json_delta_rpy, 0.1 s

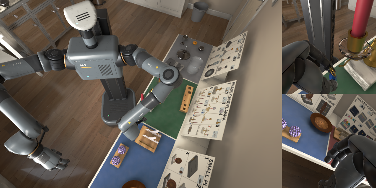R 601 -181 223, 0 0 -100, 71 70 0, 38, tips 17 20 123, 26 74 125, 6 74 125, -13 40 66. L 355 230 106, -28 49 -82, 81 58 7, 3, tips 17 -32 123, 25 -59 125, 6 -45 64, -14 -43 56. Base. Camera 650 225 996, -45 3 -89, 8 100 0

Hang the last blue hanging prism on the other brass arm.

{"left": {"position": {"x": -0.8, "y": 1.1, "z": -0.7}, "rotation": {"roll": -0.4, "pitch": -0.3, "yaw": 1.2}, "grip": 0.00}}
